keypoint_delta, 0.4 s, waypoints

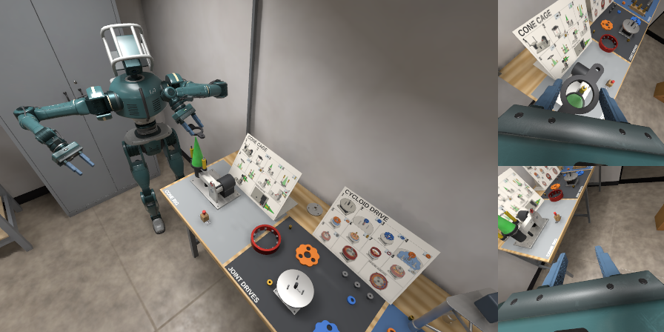R -695 790 813, 74 58 -34, -41 0 -91, 53. L -231 715 1048, 61 73 -31, -44 -1 -90, 69. Base. Camera 1088, 3 67 74, 100 -5 0

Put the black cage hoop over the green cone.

R500500500 L491500492512499516494500502 B500500501
